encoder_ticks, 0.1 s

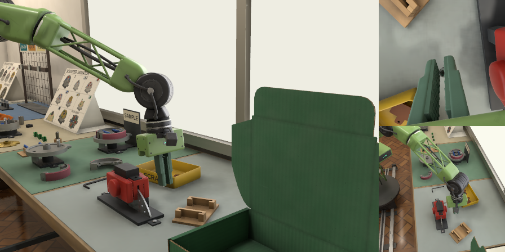R joints -1 52 67 -7 55 -133, 1084 -13 38, 11 -10 -99, -68 -73 0, 9. Torso joints 538. Base. Camera 1286 -922 395, -15 97 -21, 99 15 -2
2041,2644,2811,1969,2671,536,9,538,0,0,2048

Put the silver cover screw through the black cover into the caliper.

2055,2615,2814,1973,2696,517,0,538,0,0,2048
